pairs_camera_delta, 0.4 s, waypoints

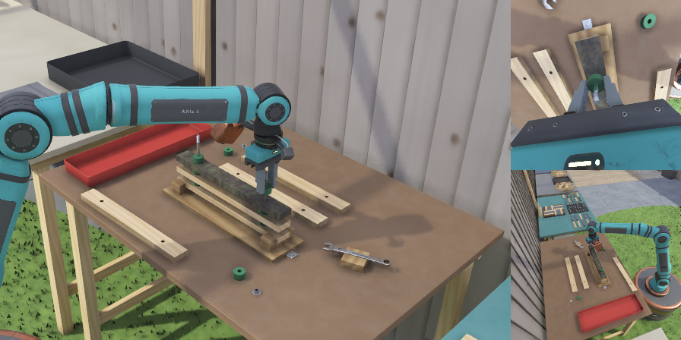R 27 39 1672, -3 86 51, -71 34 -62, 29. Camera 1052, 3 -86 -51

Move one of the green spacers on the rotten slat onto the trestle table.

position x=+1 y=-72 z=-46 rotation rx=+0.0 ry=+0.0 rz=+0.0 grip=-8
